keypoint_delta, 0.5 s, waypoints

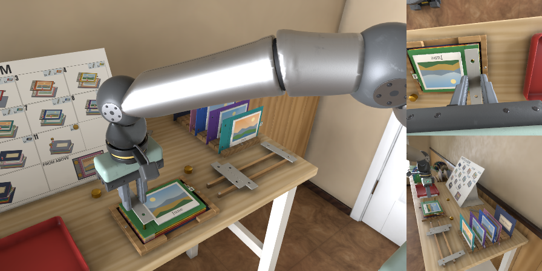R -108 459 481, 1 100 8, -79 6 -61, 21. Camera 536, 3 53 84, 100 -6 0

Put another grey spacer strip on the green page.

R500508500496501498504500503
